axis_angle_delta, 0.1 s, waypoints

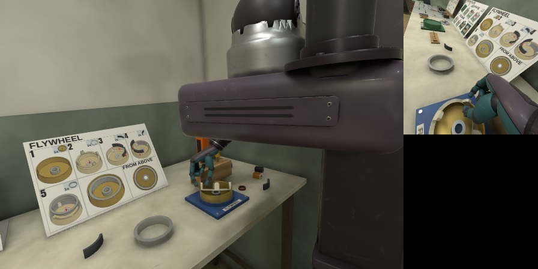R 330 -121 70, -17 29 -94, 82 57 3, 12, tips 15 28 124, 15 66 125, 6 44 74, -9 41 66, -22 40 59. Base. Camera -73 384 374, 60 -78 -20, -80 -60 -7

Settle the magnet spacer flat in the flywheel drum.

position: 0.0 0.1 0.1; rotation: -0.36 -0.53 -0.76 0.1; gripper: 0.8; thumb: 0.0 0.4 0.0; index: 0.0 -0.4 0.0; middle: 0.0 0.0 -0.1; ring: 0.0 -0.1 -0.2; little: 0.0 0.0 -0.1
base: 0.0 0.0 0.0
